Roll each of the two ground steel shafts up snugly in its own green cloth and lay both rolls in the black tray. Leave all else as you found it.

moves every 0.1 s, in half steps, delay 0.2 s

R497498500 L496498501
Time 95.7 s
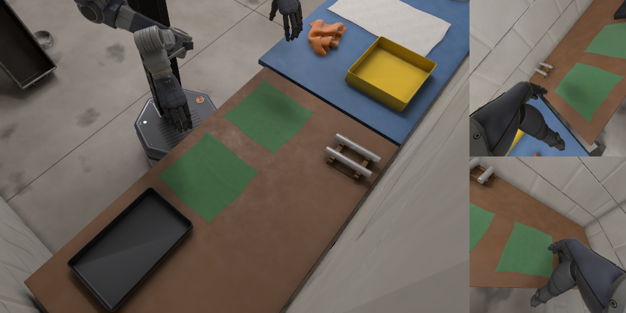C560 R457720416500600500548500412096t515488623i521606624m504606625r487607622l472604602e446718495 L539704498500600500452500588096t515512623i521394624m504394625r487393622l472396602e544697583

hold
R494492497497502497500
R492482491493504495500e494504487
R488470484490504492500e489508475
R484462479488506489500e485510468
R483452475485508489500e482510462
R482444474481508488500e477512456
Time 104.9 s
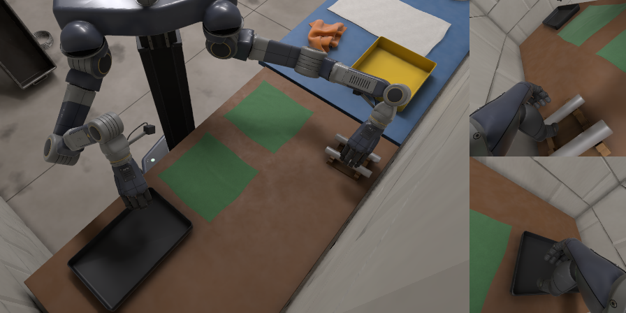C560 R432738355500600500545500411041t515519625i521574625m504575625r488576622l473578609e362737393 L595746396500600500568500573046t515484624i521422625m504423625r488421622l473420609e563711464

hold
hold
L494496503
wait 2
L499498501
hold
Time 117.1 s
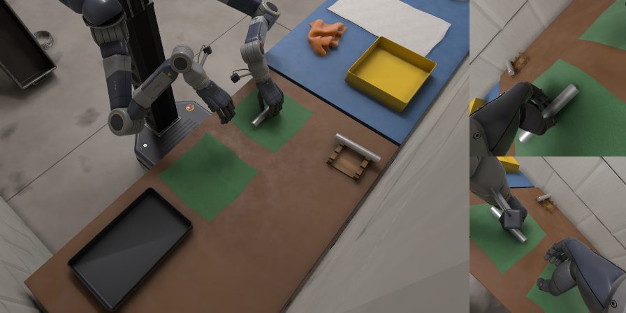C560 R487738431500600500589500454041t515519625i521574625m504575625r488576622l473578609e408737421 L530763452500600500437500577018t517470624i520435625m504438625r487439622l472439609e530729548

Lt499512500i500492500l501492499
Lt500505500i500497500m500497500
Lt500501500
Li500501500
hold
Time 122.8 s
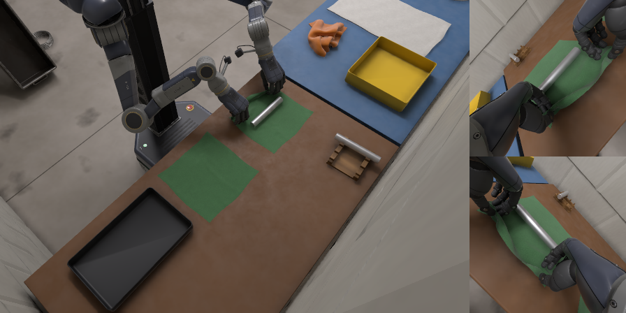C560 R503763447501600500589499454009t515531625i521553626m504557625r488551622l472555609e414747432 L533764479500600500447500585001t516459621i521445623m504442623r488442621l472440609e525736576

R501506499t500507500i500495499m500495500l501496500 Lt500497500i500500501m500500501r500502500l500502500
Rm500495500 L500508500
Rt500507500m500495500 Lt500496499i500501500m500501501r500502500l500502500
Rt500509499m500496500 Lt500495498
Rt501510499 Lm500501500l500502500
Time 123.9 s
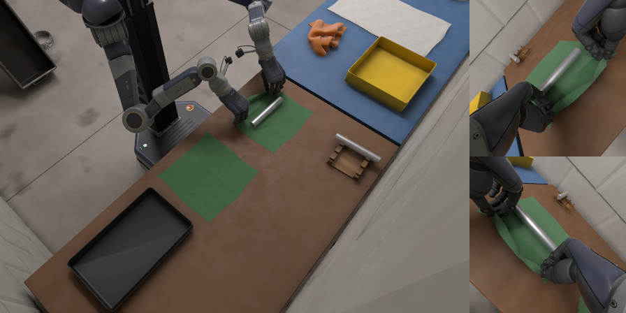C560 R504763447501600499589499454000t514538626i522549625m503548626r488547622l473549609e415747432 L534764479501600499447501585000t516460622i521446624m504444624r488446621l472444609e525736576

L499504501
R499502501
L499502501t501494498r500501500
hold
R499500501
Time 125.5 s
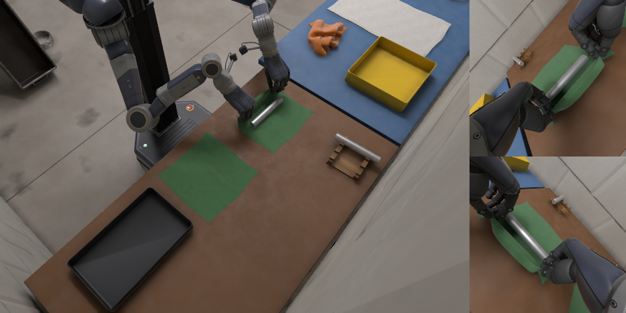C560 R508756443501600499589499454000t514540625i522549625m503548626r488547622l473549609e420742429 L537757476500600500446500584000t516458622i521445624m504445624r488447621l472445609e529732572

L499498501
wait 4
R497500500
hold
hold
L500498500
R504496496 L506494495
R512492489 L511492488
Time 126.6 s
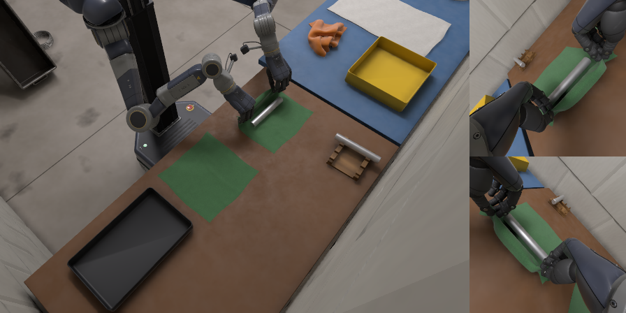C560 R508756443501600499589499454000t514540625i522549625m503548626r488547622l473549609e420742429 L538756475500600500447500585000t516458622i521445624m504445624r488447621l472445609e530731571

R521492481 L519492480
R525494474 L527494476e511482479
R527498473 L528500475e509484481
R525506474 L527506476
R522510480 L521510478
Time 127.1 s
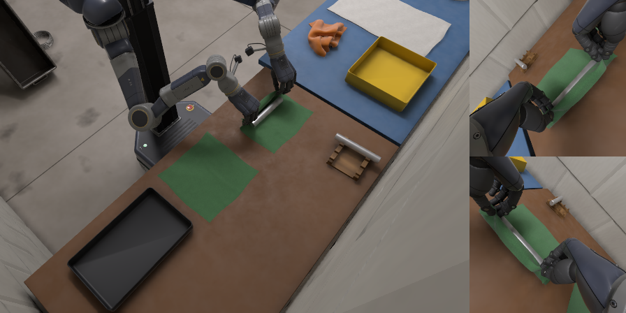C560 R514755438500600500589499454000t514540625i522549625m503548626r488547622l473549609e423739428 L543755470500600501447500585000t516458622i521445624m504445624r488447621l472445609e532728566

R516514485 L515514484
R511512488 L511514488
R506510492 L507510493
R503504497 L503504497
hold
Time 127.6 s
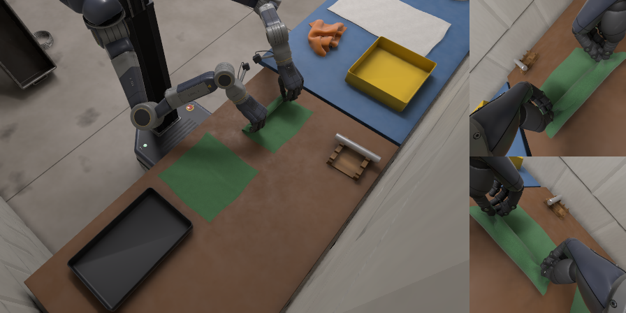C560 R519758433501600499589499454000t514540625i522549625m503548626r488547622l473549609e425738428 L549758465500600501447500585000t516458622i521445624m504445624r488447621l472445609e532728563

hold
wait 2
Ri498491497 Lt500495499
Rt502509497i499497499m501501499r499505500l499505501 Lt500499500i499500500m500498501r500496500l500497500
R499500499t501497499i499511502m501511501r500510500l498510501 L500498500t500508502i500494501m500493501r500491500l500492500
Rt501488499i499515500m501513500r499517500l500514500 Lt500514502i500490501m500490501l500488500
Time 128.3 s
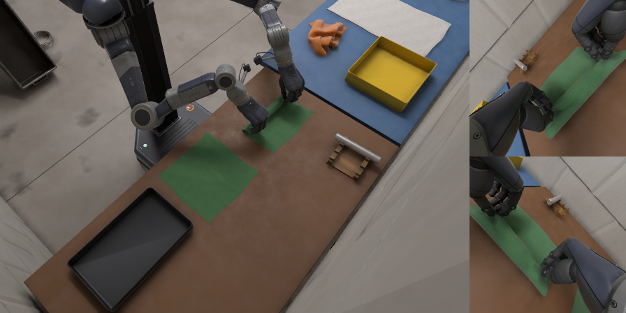C560 R519758433501600499589499454000t514540625i522550625m503549626r487548622l473550610e425738428 L549758465500600500447500585000t515458622i521444624m504444624r488446621l472444609e532728563

Rt501485500i499515500m500516500r500515500l500512500 Lm500492501r500491500
R499498501t500489500i500509499m500509499r501508499l501506499 Lr500493500l501494500
Rt500496500r501504500l500506499 Lt500504500i500498500
Rm500501500
Rl500503500 Lt500501500
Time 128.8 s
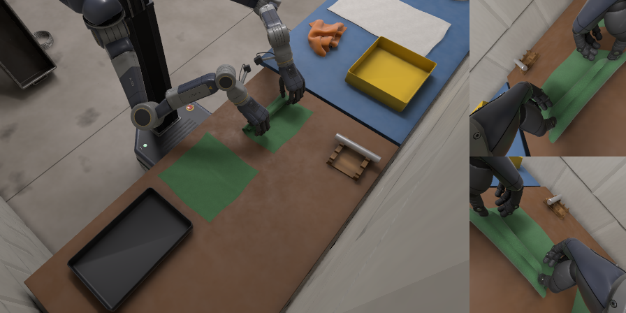C560 R520759432501600499589499454024t515527624i521566626m504566625r488565621l472565609e425738428 L549758465500600500447500585022t515471624i521434625m504434625r488434621l472431609e532728563

R499500499 L499500499
R502502496i500499500e500494494 L502502496
R506504495 L506506495
R507508493 L509508492
R510510491 L509510489
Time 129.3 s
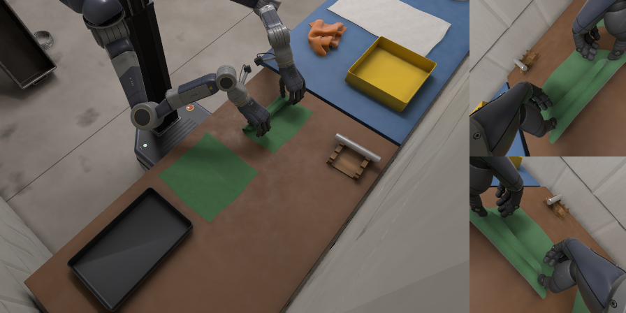C560 R520759432501600499589499454025t515527624i521566625m504566625r488567622l472569609e425738428 L550759464500600500447500585024t515473624i521434625m504434626r488433621l473431609e532728562

R512510489 L509510489t500500501
R511508488 L512508489
R512504486 L513506488t500500501
R512502486 L512502486
R512498489 L511496488
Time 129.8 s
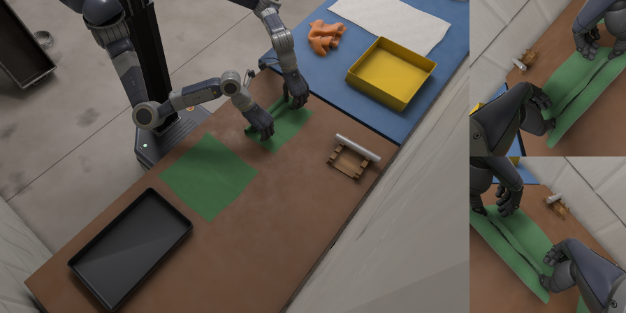C560 R524762429501600499589499454024t515527624i521566625m504566625r488567622l472569609e426737428 L553762461500600501447500585024t515473625i521434625m504434626r488433621l473431609e532728560

R509486492 L509484492t500500499
R503472494 L503470494e510478491
R503456494 L499452496e513470491
R501448489501498499500 L493444495499498499500e512472489
R487450471504500496500 L473460500492494494500
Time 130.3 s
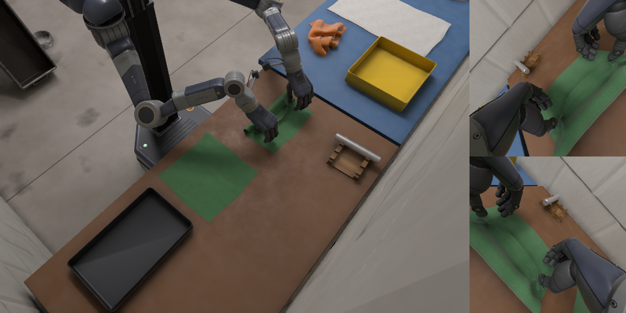C560 R527758426501600499589499454024t515527624i521566625m504566625r488567622l472569609e429734427 L556758458500600500447500585024t515473624i521434625m504434626r488433621l473431609e533725557

R470456452510500493500 L450484505484490488500
R456462440515500489500e456500478 L429498511478486485500
R451470434516500488500e450504480 L413504511475484485500
R458478444513502491500e461506487 L409508512474484483500
R469486460510502493500e476504492 L409508512475484482500
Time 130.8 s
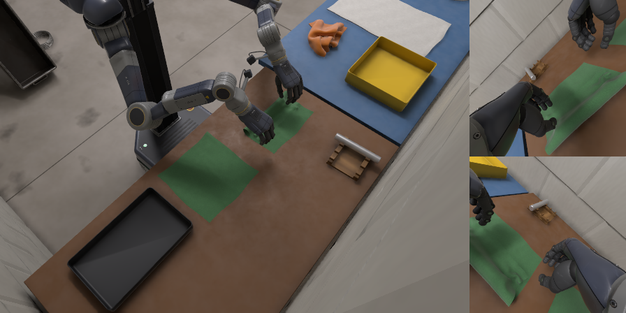C560 R520746414507599508589497455024t515527624i521566625m504566625r488567622l472569609e425731422 L544751459510599487440516578024t515473624i521434625m504434626r488433621l473431609e533727560

R485492481504500496500 L410508511475484482500
L413508511477484483500
R499498501 L429504511481486488500
L450502507486490491500e476524489
L473502503492496494500
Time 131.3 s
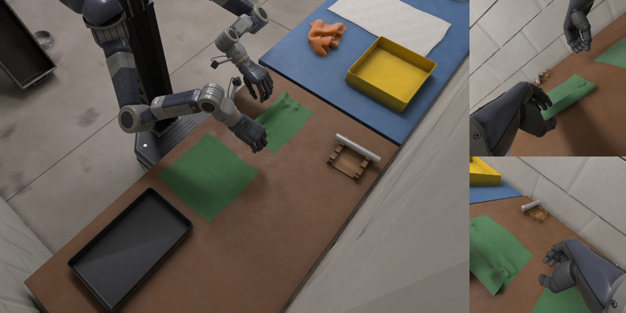C560 R515743407512598514589496454024t515527624i521566625m504566625r488567622l472569609e418732420 L520753461529590467434543561024t515473624i521434625m504434626r488433621l473431609e521745562

hold
hold
hold
hold
hold
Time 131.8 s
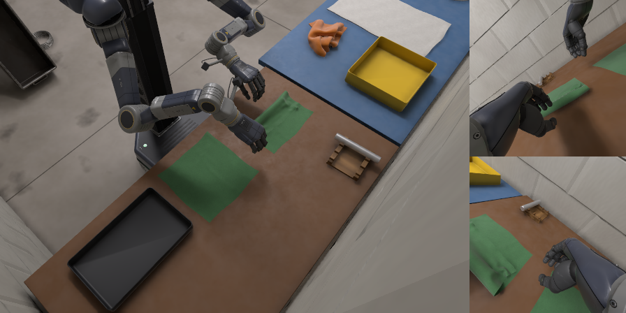C560 R515743407511598514589496454024t515527624i521566625m504566625r488567622l472569609e418732421 L516753461533587463434549557024t515473624i521434625m504434626r488433621l473431609e517748561

hold
R500498503
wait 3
Lt504498501i500496501m500499500
Lt528485497i501477501m500488503r500495501l499499500
Lt547467485i504448491m499455502r498477503l496491500
Lt544450468i504441480m500437492r496449495l492474495
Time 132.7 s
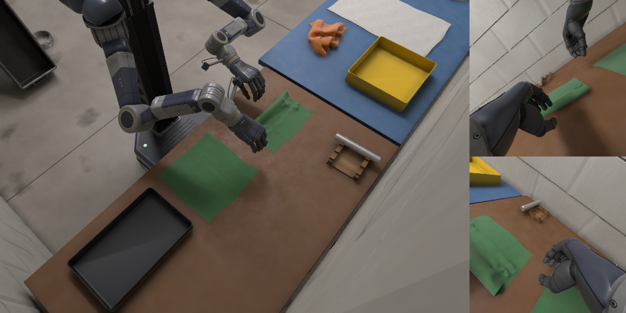C560 R515743407511598514589496454024t515527624i521566625m504566625r488567622l472569609e418732421 L516753461533587464434549557024t516473624i521433625m504434626r488433621l473431609e517748561

Lt518444458i504451473m500433474r496438481l490458485
Lt494455464i502474480m501459476r497450473l492463481
Lt488475480l496478485
Lt493491493i501497496m500494494
Lt494497500i500501500m500497497l499494494
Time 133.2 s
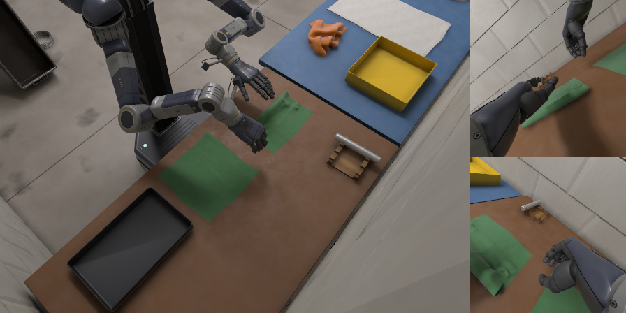C560 R515743407511598514589496454024t515527624i521566625m504566625r488567622l472569609e418732420 L516753461533587464434549557035t566406581i526359601m504353608r483364607l462389596e517748560

L499510501t496498500i500497496
L499528501
L497548503
L496570501e485512522
L496574501t501500500i501497496
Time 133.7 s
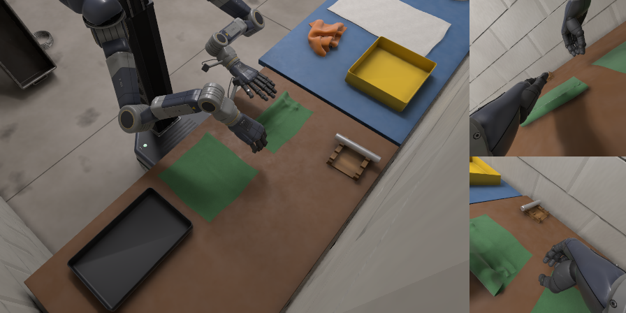C560 R515743407511598514589496454024t515527624i521566625m504566625r488567622l472569609e418732421 L516756461533587464434549557028t556396575i526360601m504347602r482355597l460377586e516749562

L497560503501500501500i500501500
L497542503t501501500i501497496
L499528501
L499516501t499500500
L499506501
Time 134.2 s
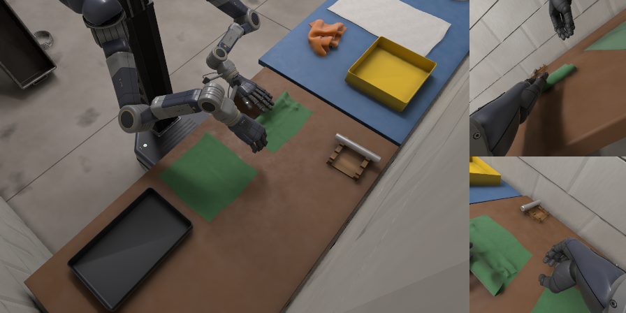C560 R515743407511598514589496454024t515527624i521566625m504566625r488567622l472569609e418732420 L515774461532588464433548557028t556396574i526360602m504347602r482355597l460377585e512752567

Li500500499
R499498501 Li500500499
Li500500498
L499504501i500500498
L499508501501500499500i500499497
L499508501i500499496
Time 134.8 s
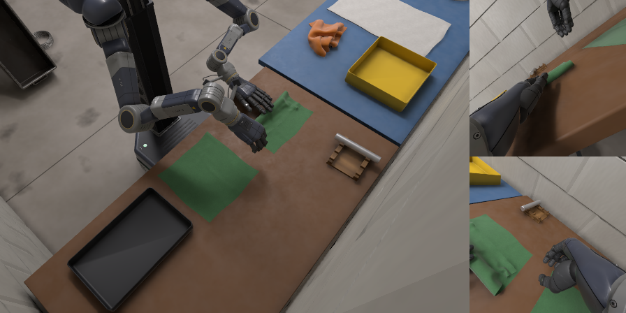C560 R515743407511598514589496454024t515527624i521566625m504566625r488567622l472569609e418732420 L515775461533587464434548557029t555396574i527358599m504347602r482355597l460377585e512753568

L499506501i500499495
L499504501i501498493
L499504501i501499498r500502503
L501506499i500500502r500503504
L504506496i500502504m500501501r500504505
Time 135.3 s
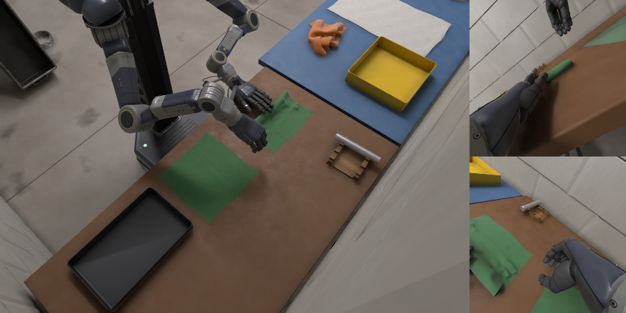C560 R515743407511598514589496454024t515527624i521566625m504566625r488567622l472569609e418732420 L515776461534587464434549557030t555396574i527356593m504346601r482353595l460377585e511753568

L510504491i499503505r500505506
L515506487m500502502
L521510481i500502503
L525510477i500502503r500506507
L527508473r500506507
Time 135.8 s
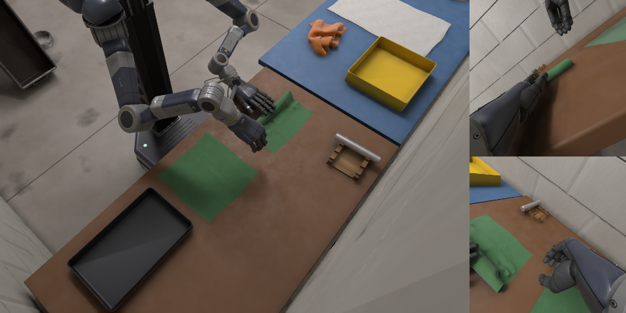C560 R515743407512598514589496454024t515527624i521566625m504566625r488567622l472569609e418732420 L518776459534587464435550557031t555396574i527355594m504345600r482352594l460377585e512753566

L530508473i500502503r500507507
L531508472i500502503r500507507
L531508472i500501501
L531510472t499500501i500500499r499504505l501504505
L533510473r499502503l500504505
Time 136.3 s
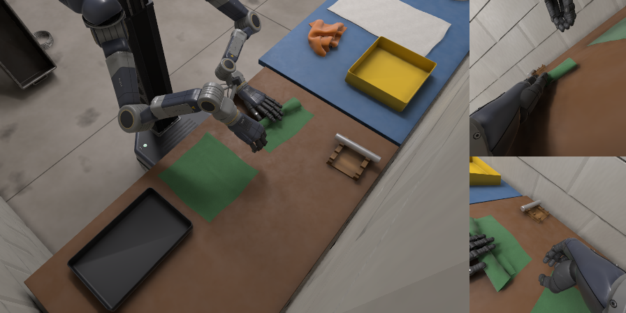C560 R515743407512598514589496454024t515527624i521566625m504566625r488567622l472569609e418732420 L525777452535586464435550557029t556396573i527357598m504347602r483356598l460374581e514751561

L534510475i500499499l500505505
L534510475500500503500r499500500l500505505
L533510473499498501500r500497497l500504504
L534508472499498499500t499502504r500496496l500504504
L535508473497500497500l499502502
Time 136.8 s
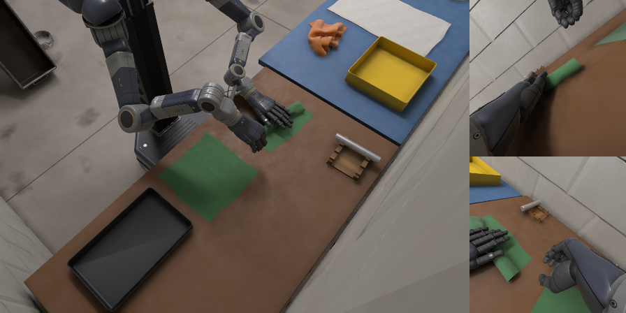C560 R515743407512598514589496454024t515527624i521566625m504566625r488567622l472569609e418732420 L534777443534586463435550557028t556395571i527357597m504347602r482359602l461378585e517748555

L537508472499498496500t499502505l499499499
L537508472499498496500t499503506r501500499l500497498
L534506472499498496500t498503506l500497498
L535504473497498494500t498503506l500498498
L535506473497500494500
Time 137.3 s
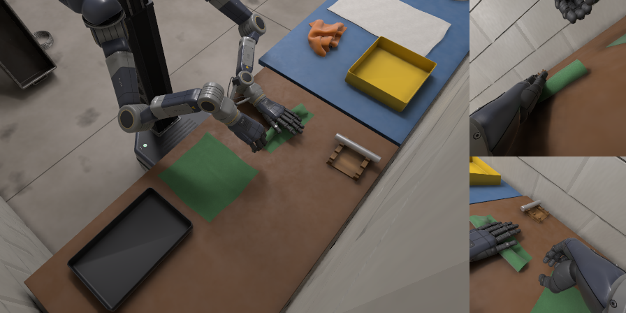C560 R515743407512598514589496454024t515527624i521566625m504566625r488567622l472569609e418732420 L544775434537583459437555554029t556396574i527357597m504347602r482356598l460378587e518745548

L534504475497500494500
L535504473497498494500t499500501
L535504473497498494500
L535502473497498494500t500499499
L534504475t500499498
